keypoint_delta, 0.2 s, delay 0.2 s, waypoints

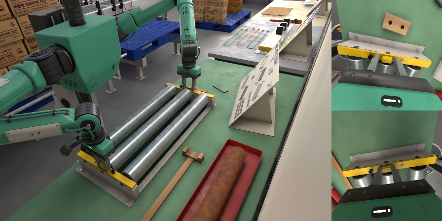R -254 594 503, 0 100 -1, -83 0 56, 28. L 84 596 997, -1 100 0, 83 0 -56, 44. Base. Camera 1517, -4 59 80, 100 6 0

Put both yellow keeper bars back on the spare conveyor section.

R502488499511500492485499510 L499488501503501497496500502 B500500500
